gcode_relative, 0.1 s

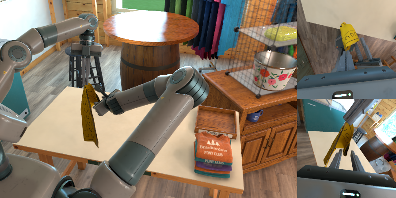R 651 -34 330, 66 57 -49, 75 -57 34, 36. L 637 23 433, -36 -2 -93, 33 -94 -11, 2. Base. Camera -330 -479 1045, 82 18 -55, 23 -97 2

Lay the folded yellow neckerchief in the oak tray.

T1 G91 G1 X0.9 Y0.7 Z-0.6
T2 G91 G1 X0.0 Y0.0 Z0.0 A0.0 B0.0 C0.0 S0.0
